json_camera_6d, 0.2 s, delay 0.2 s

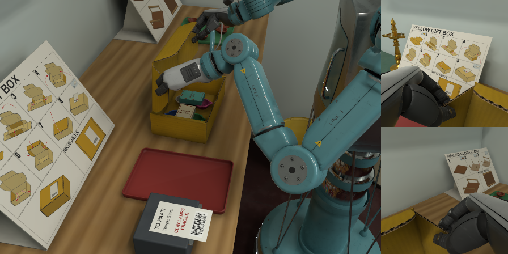R 12 -272 1144, -67 70 25, -37 -60 71, 0, tips 16 41 123, 21 53 125, 5 53 124. L -65 -105 936, -43 18 89, 80 -38 46, 0, tips 16 -40 124, 19 -52 124, 3 -52 124. Base. Camera 700, 0 -77 -64
{"right": {"position": [0.012, -0.272, 1.144], "rotation": [-0.650, -0.385, -0.655, -0.366, -0.597, 0.714], "gripper": 0.000, "thumb": [0.016, 0.041, 0.123], "index": [0.021, 0.053, 0.125], "middle": [0.005, 0.053, 0.124]}, "left": {"position": [-0.065, -0.105, 0.936], "rotation": [-0.416, -0.909, -0.020, 0.802, -0.378, 0.462], "gripper": 0.000, "thumb": [0.016, -0.040, 0.124], "index": [0.019, -0.052, 0.124], "middle": [0.003, -0.052, 0.124]}, "base": [0.000, 0.000, 0.000]}

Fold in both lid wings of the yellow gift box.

{"right": {"position": [0.023, -0.238, 1.128], "rotation": [-0.649, -0.454, -0.610, -0.242, -0.637, 0.732], "gripper": 0.000, "thumb": [0.019, 0.066, 0.110], "index": [0.019, 0.034, 0.115], "middle": [0.005, 0.045, 0.121]}, "left": {"position": [-0.038, -0.105, 0.964], "rotation": [-0.452, -0.888, -0.085, 0.721, -0.420, 0.551], "gripper": 0.000, "thumb": [0.019, -0.069, 0.109], "index": [0.020, -0.034, 0.115], "middle": [0.004, -0.043, 0.120]}, "base": [0.000, 0.000, 0.000]}
